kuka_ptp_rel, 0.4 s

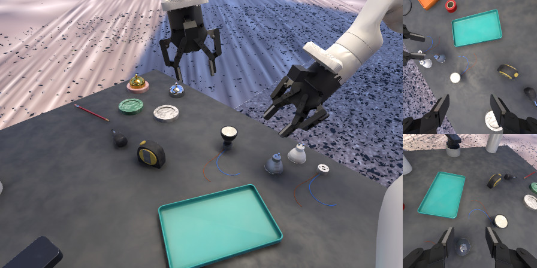R joints -25 68 -68 63 23 95 120, 525 -212 167, -48 42 -77, 53 84 12, 55. L joints 17 34 -17 76 -8 66 111, 501 4 238, -9 -29 -95, -67 72 -16, 70. Camera 33 -312 516, 65 41 -64, 55 -84 2

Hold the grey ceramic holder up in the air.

R: PTP_REL {A1 4.91, A2 11.36, A3 2.43, A4 -12.81, A5 -6.26, A6 1.86, A7 -4.67}
L: PTP_REL {A1 -1.00, A2 0.82, A3 0.95, A4 0.97, A5 -6.07, A6 -4.62, A7 -9.23}
